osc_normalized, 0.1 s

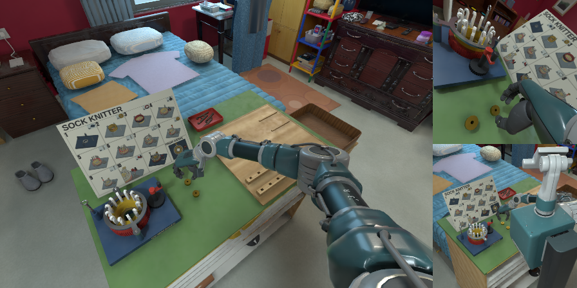R 609 -85 56, 0 0 -100, 57 82 0, 33, tips 15 23 124, 24 71 125, 6 71 125, -10 40 66, -22 39 60. Base. Head -20 47. Camera 129 -31 746, 64 -23 -73, -34 -94 0

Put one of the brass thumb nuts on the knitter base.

[0.002, 0.006, -0.048, 0.000, 0.000, 0.000, 0.32, 0.000, 0.000, 0.000, 0.000, 0.000, 0.000, 0.000, 0.000, 0.000, 0.000, 0.000, 0.000, 0.000, 0.000, 0.000, 0.000, 0.000, 0.000, 0.000, 0.000]
